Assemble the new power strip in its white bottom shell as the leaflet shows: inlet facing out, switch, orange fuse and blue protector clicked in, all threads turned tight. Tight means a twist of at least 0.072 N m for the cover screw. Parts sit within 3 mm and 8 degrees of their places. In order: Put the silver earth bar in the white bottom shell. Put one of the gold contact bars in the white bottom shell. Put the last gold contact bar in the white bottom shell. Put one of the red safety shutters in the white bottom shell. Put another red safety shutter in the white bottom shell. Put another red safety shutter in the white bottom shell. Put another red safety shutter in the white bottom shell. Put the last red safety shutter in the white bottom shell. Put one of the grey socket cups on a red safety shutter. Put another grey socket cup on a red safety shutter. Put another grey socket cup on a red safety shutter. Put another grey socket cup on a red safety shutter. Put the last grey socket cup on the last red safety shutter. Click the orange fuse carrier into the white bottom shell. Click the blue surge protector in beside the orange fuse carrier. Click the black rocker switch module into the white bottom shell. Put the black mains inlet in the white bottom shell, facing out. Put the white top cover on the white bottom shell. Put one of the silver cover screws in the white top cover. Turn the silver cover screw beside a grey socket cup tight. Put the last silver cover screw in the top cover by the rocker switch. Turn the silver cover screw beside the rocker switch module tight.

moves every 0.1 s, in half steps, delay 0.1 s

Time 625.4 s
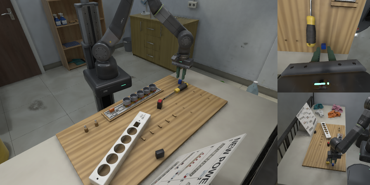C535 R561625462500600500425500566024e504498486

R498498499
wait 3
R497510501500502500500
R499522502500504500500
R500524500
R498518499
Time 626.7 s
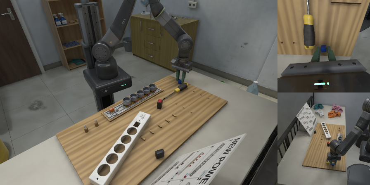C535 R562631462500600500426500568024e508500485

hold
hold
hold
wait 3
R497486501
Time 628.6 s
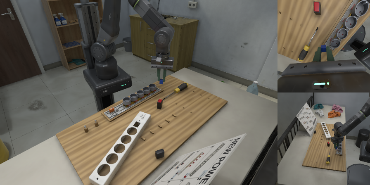C535 R525615436501600500401500517017e479487477

R409500435499458502500
R409498435499458502500
R409500435499458502500
R409500435498460499500
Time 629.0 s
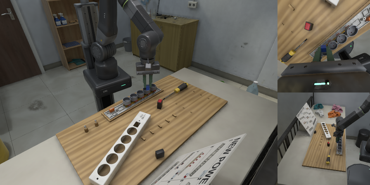C535 R505615422500600501401500486017e472485471

R409498435498460499500
R408498437499462502500
R409500435499464502500
R410506436499466502500
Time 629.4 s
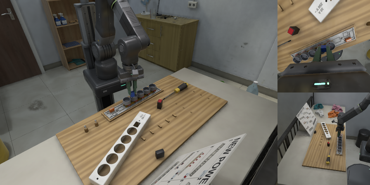C535 R488615410501600501408501462017e467485466

R412514437499468502500
R425534447499470502500
R443552457497472501500
R467552476499480502500
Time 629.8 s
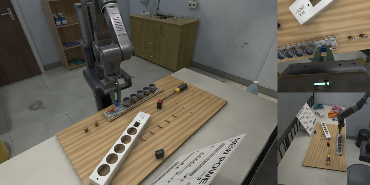C535 R469622397500600500421501439017e463489452

R488538492500488500500
R500520500
hold
hold
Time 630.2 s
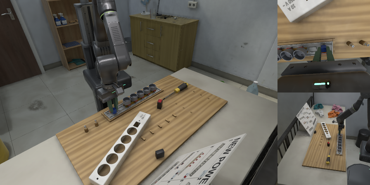C535 R468627395500600500424501435017e464492447

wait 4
R501500503
hold
hold
hold
R498502504
R498506504
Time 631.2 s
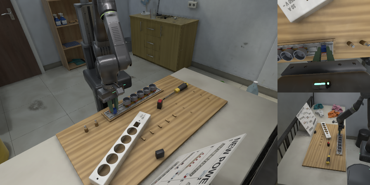C535 R468627396500600500424501435017e464492447

R499508502
R501508503
R501508503
R499508502
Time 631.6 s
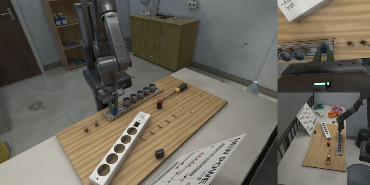C535 R468629396500600500424501435017e465493446

hold
hold
R499506502499500502500
R499512502
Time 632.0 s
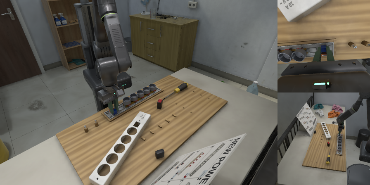C535 R468629396500600500424500435017e465493446

R499516502
R499518502
R499520502
hold
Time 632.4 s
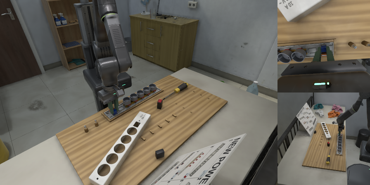C535 R468630396500600500424500435017e465493445

hold
R499512502
R499504502
R499502502
R499500502500500500510
R499498502500500500506
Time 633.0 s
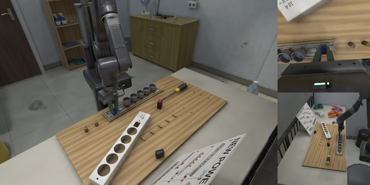C535 R468630396500600500424500435017e465493446

hold
hold
hold
hold
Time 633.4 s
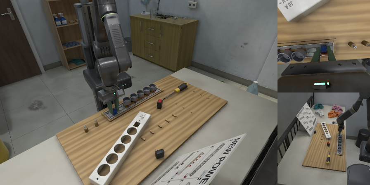C535 R468630396500600500424500435023e465493446

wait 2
R499482502500504500500
R505462502500510500500
R532444508500528500500
R560440514500546500508
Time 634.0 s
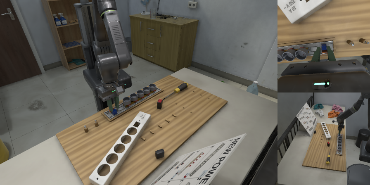C535 R469624396500600500420500440023e464491449

R588456520500554500500
R604478522500556500500
R612494524500560500500
R612500524500562500500
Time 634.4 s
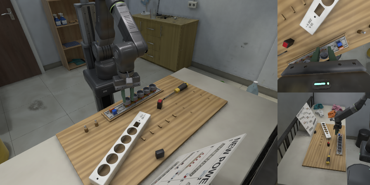C535 R492616401499600500402499482031e471489458

R612502524501558498500
R613502522499552497500
R607506521499546497500
R594512520500542500500
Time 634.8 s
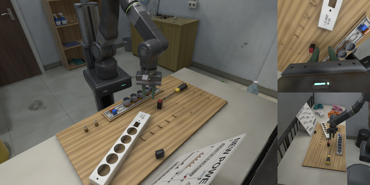C535 R513617405500600500401500517031e479491460

R561522514500532500500
R530526507501520498500
R508516501501510498500
hold
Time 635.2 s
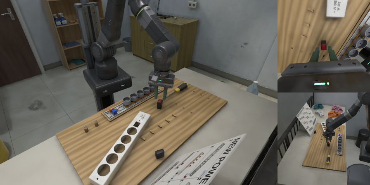C535 R525621407499600500407499537031e488495459

hold
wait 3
R497498501
hold
hold
